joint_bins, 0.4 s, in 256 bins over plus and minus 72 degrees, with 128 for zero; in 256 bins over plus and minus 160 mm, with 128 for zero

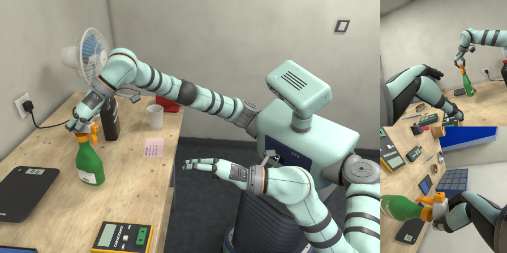R joints 129 51 -62 35 -140 93 121, 755 -323 272, 29 -52 -81, 87 49 -1, 18, tips 14 22 104, 18 53 105, 3 53 105. L joints 86 42 -22 108 77 -63 67, 581 -20 230, 21 -79 -58, -71 29 -64, 81, tips 13 10 103, 18 -89 104, 3 -90 105. Torso joints 109. Camera 887 275 647, -55 -62 -56, -76 65 3

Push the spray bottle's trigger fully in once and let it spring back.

124 136 132 157 133 133 133 11 128 128 128 128 128 128 128 128 128 128 108 115 127 77 135 114 255 128 128 128 128 128 128 128 128 128 128
